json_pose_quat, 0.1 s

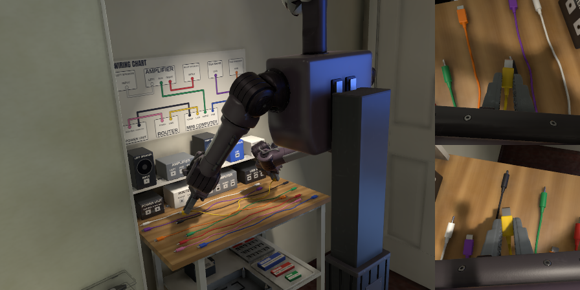R 522 -252 918, 16 -54 -83, -96 -29 0, 15. L 530 228 910, 19 53 -83, 94 -33 0, 15. Base. Camera -696 850 1565, 81 -52 -27, -56 -83 -7
{"right": {"position": [0.522, -0.252, 0.918], "rotation": [0.175, 0.766, -0.572, 0.237], "gripper": 0.015}, "left": {"position": [0.530, 0.228, 0.910], "rotation": [0.168, -0.780, -0.553, -0.241], "gripper": 0.015}, "base": [0.000, 0.000, 0.000]}

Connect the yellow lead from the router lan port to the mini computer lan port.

{"right": {"position": [0.527, -0.226, 0.922], "rotation": [0.158, 0.806, -0.513, 0.248], "gripper": 0.000}, "left": {"position": [0.535, 0.218, 0.914], "rotation": [0.150, -0.819, -0.494, -0.252], "gripper": 0.000}}
